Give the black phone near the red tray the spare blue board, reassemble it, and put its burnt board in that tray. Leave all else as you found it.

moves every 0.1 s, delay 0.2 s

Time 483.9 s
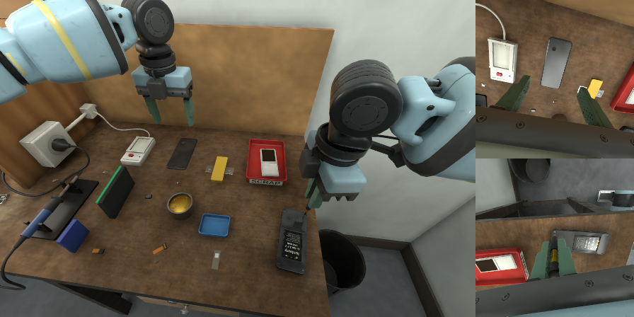C546 R538584307499600501487501401011e607537275 L461576359500600500599500487076e411528300 E508545

R500492500500502500500
hold
hold
hold
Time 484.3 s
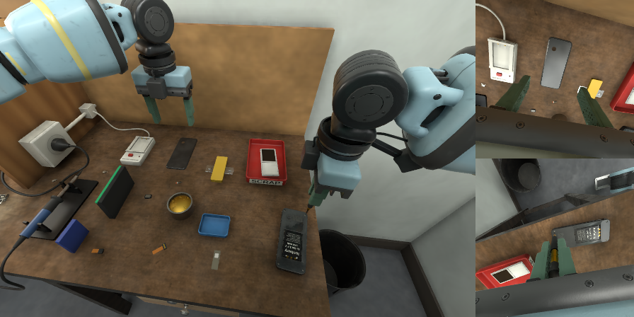C546 R538582307499600500478500403011e607535275 L461576359500600500599500487076e411528300 E508545

R497500490500492500500
R494499479500484500500
R491499471500481500500
R490499466500481500500
R489500465500481500500
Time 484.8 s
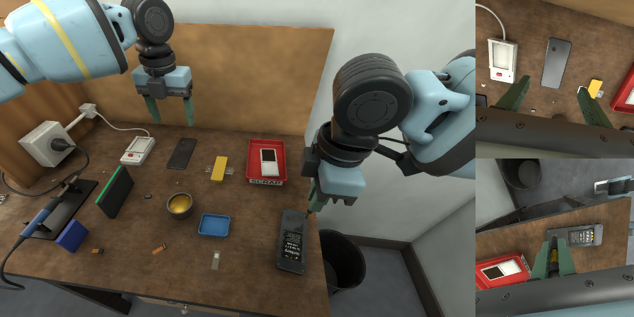C546 R536581301499600500493500400011e608536274 L461576359500600500599500487076e411528300 E508545

R490500466500481500500e498497501
R491499469500481500500
R493499475500479500500
R496500486499467500500
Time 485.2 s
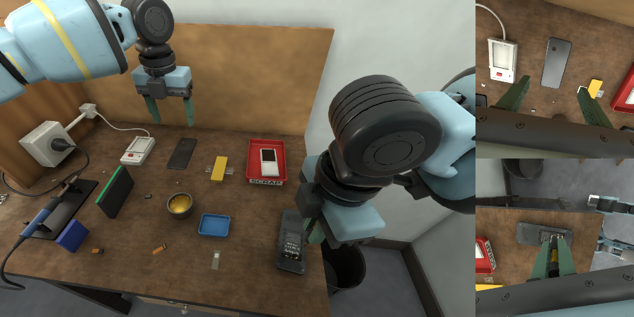C546 R531582286500600501523501403011e607535275 L461576359500600500599500487076e411528300 E508545

R498500496500453500500
R499500500500447501500e501504500
R500500500500447500500
R501500500501447500500
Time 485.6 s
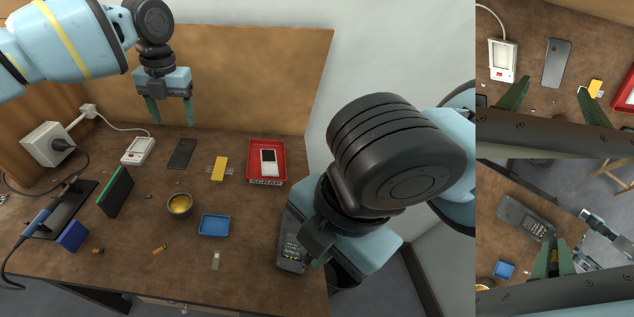C546 R530582281500600500572501431011e606537275 L461577359500600500599500487076e411528300 E508545

R500500500501446500500
R500500500501446501500e500504500
R500500500500446501500
R500500500500447500500
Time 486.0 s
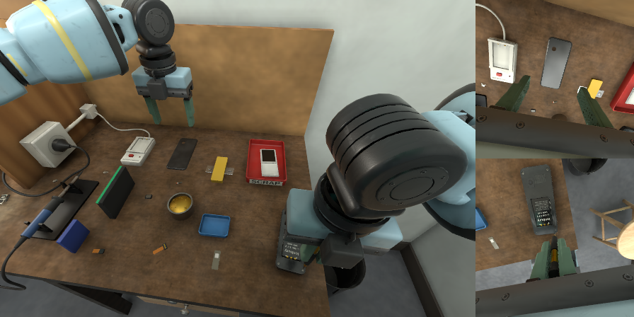C546 R530582281500600500600500506011e606540276 L461577359500600500599500487076e411528300 E508545

R500500501501446500500e498505501
R500500500501446500500
R500500500501450500500e500503500
R500500500500469500500
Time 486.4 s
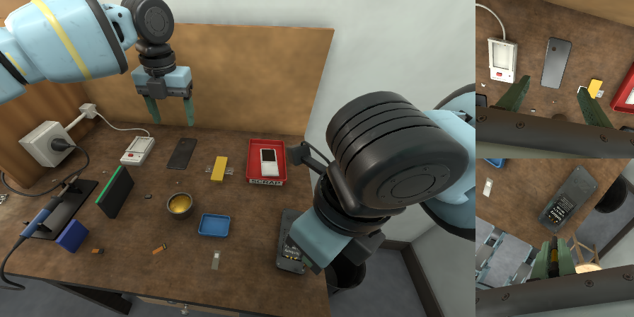C546 R530581281500600500564500577011e605542276 L461576358500600500599500487076e411528300 E508545

hold
hold
R500500500500500500500
hold
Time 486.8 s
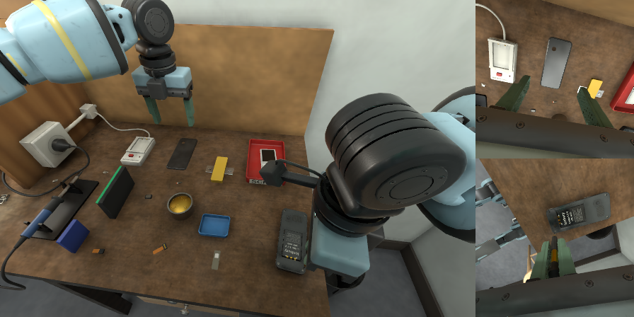C546 R530582281500600500531500595011e605542276 L461577359500600500599500487076e411528300 E508545

R501501501
R502503501
R501507500
R500510500500503500500
R501507500500522500500
R502503500500542500500
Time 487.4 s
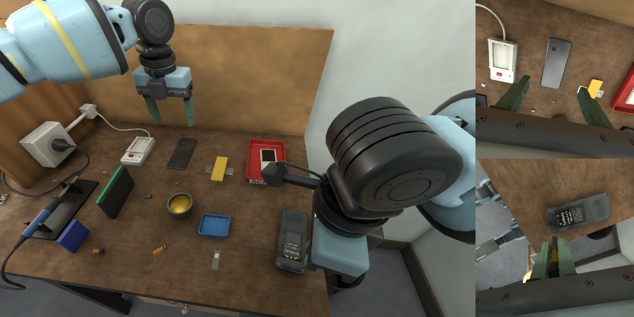C546 R530584281500600500532500595011e606544276 L461577359500600500599500487076e411528300 E508545

R502503500500551500500e504497498
R502503499499553499500
R501503499499553499500
R501503499499553499500e500497500
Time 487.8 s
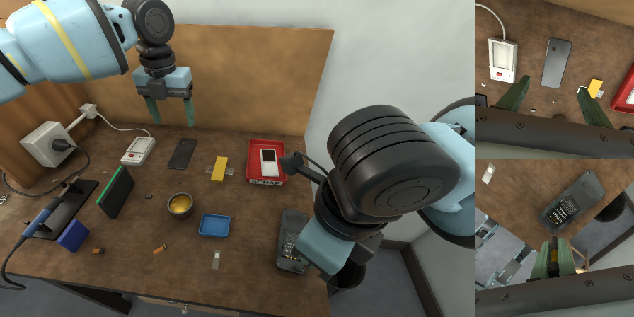C546 R531584281499600501581501559011e607543275 L462577359500600500599500487076e411528300 E508545

R501503499499553499500
R501503499499553499500
R501503499499554500500e502497499
R500503499499553500500
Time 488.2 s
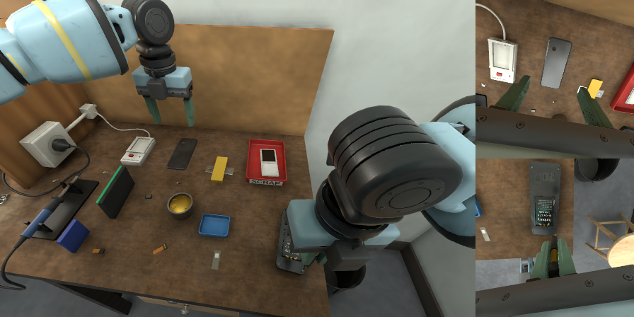C546 R531584281499600501599501483011e607542275 L462577359500600500599500487076e411528300 E508545

R500503499499553499500
R500503499498553499500
R500503499498553500500e502496499
R500503500499553500500
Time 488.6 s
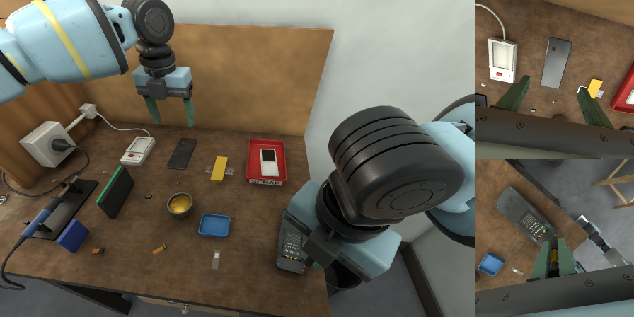C546 R531584281500600501556501417011e607540275 L461577359500600500599500487076e411528300 E508545

R500503500499553500500
R499503500499553500500
R499503500499553500500e500496500
R499503500499554500500
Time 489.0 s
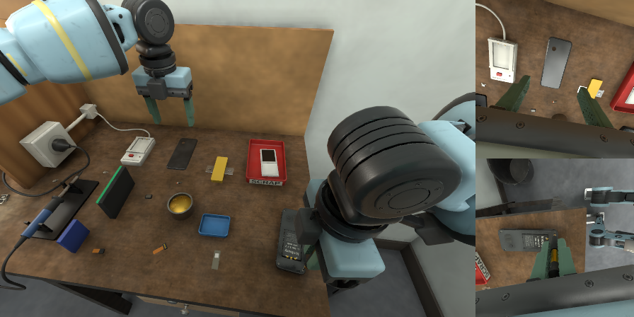C546 R531584281499600500480500402011e607539275 L461577359500600500599500487076e411528301 E508545

R500503500499553500500
R500503500499553500500
R500503500499553500500e501495499
R500503501499553500500
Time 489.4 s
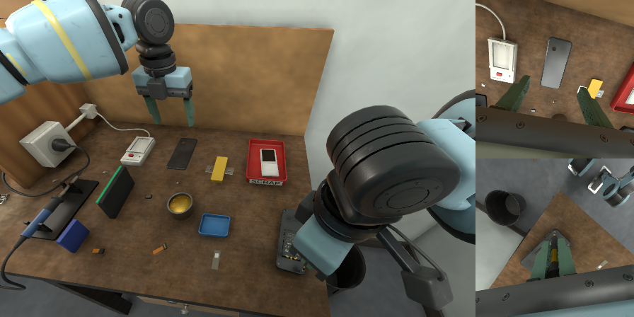C546 R531584281499600500416500446011e607537275 L461577359500600500599500487076e411528300 E508545

R500503501499553499500
R500503501500554499500
R500503500500554500500e501495499
R500503500500553500500
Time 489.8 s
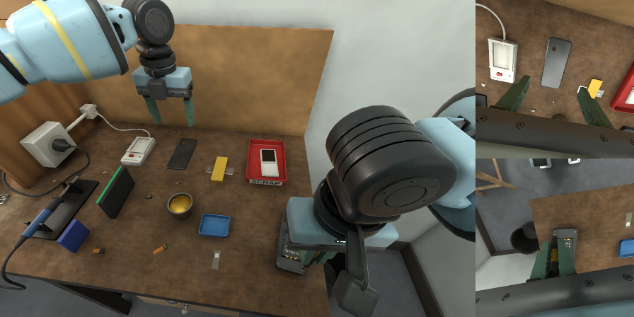C546 R530584281500600500403500523011e607535275 L461577359500600500599500487076e411528301 E508545

R500503500499553500500
R500503500499550500500
R500503500500531500500e502496499
R500503500500511500500
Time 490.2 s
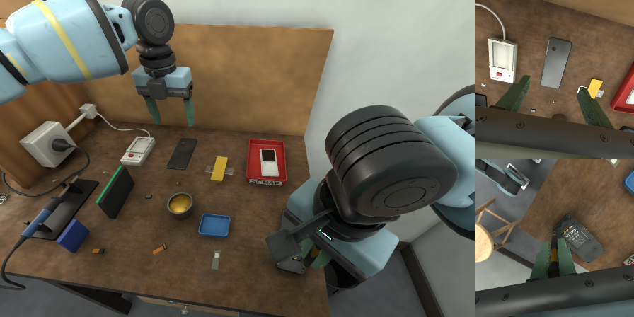C546 R531584281500600500449500586011e607533274 L461577359500600500599500487076e411528300 E508545

hold
hold
hold
R500497500
R501492500500496500500
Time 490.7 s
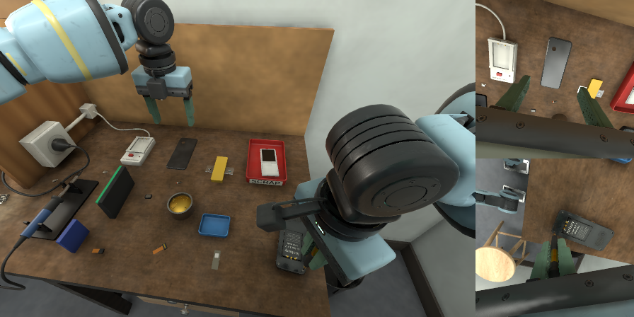C546 R531584281500600500465500594011e607532274 L461576359500600500599500487076e411528300 E508545

R500493501500478500500
R500497501500458500500
R500500500500449500500
R500500500501448501500e500505500
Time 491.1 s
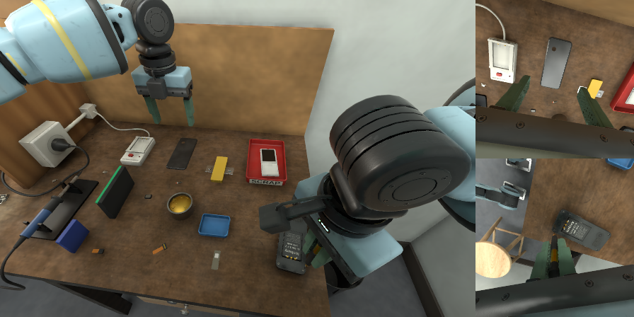C546 R531582281500600500444500583011e607532274 L461576359500600500599500487076e411528300 E508545

R500500499501448500500
R500500500500448500500
R500500500500447500500e499505501
R500500500500447500500
